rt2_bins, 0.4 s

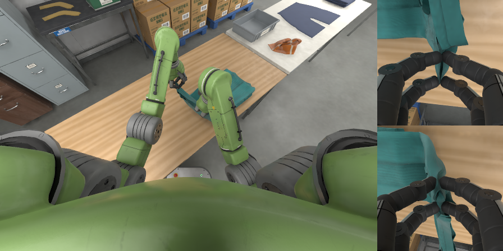R 409 -77 1058, 26 -2 -97, -65 73 -19, 0, tips 19 -10 144, 18 6 144, -18 8 144, -18 -7 144. L 567 63 1057, 16 -6 -99, -59 80 -14, 0, tips 18 9 145, 18 -6 143, -18 -8 144, -18 8 144. Base. Head 0 66. Camera 89 4 1580, 41 0 -91, 0 -100 0

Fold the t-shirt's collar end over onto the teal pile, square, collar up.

0 128 127 128 128 128 128 255 128 128 128 128 128 128 128 128 128 128 128 128 128 127 128 128 128 128 255 128 128 128 128 128 128 128 128 128 128 128 128 163 87 128 128 128
